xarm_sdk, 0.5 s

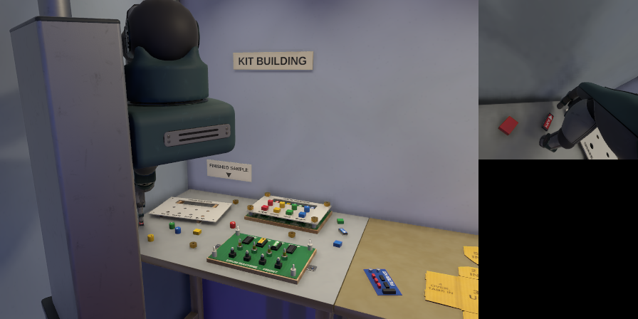R 209 575 42, -3 1 -100, 31 95 0, 41, tips 15 8 125, 15 85 125, 6 44 75. Base. Camera -223 -601 550, 56 79 -26, 81 -58 -1
arm.set_servo_cartesian([208.6, 574.6, 42.1, 180.0, -1.6, 161.8])
arm.set_gripper_position(365)
arm.move_thumb(15.3, 8.1, 124.8)
arm.move_index(14.9, 84.9, 125.4)
arm.move_middle(6.5, 43.6, 74.5)
base.move(0.0, 0.0, 0.0)

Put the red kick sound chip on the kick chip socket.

arm.set_servo_cartesian([211.8, 580.9, 26.0, 180.0, -1.6, 161.8])
arm.set_gripper_position(297)
arm.move_thumb(15.3, 12.1, 124.8)
arm.move_index(14.9, 77.6, 125.4)
arm.move_middle(5.7, 43.8, 74.1)
